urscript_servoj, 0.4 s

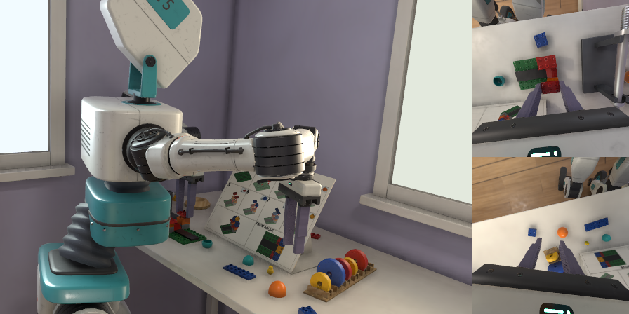R joints 114 63 -110 119 -80 87 57, 389 -280 156, 0 0 -100, 6 100 0, 46. L joints 110 71 -122 139 -96 77 85, 295 270 69, 0 0 -100, -31 95 0, 47. Torso joints 286. Base. Camera -228 -1257 584, 41 89 -19, 91 -40 7
servoj([1.9917, 1.1026, -1.9141, 2.0800, -1.3940, 1.5150, 1.0015]) # right
rq_move(164) # right
servoj([1.9181, 1.2453, -2.1379, 2.4291, -1.6803, 1.3359, 1.4834]) # left
rq_move(161) # left
set_torso([0.286])
set_base([0.000, 0.000, 0.0000])

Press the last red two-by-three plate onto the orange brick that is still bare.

servoj([1.9009, 1.2396, -2.1458, 2.4230, -1.7005, 1.3221, 1.4866]) # left
rq_move(181) # left
set_base([0.000, 0.000, 0.0002])
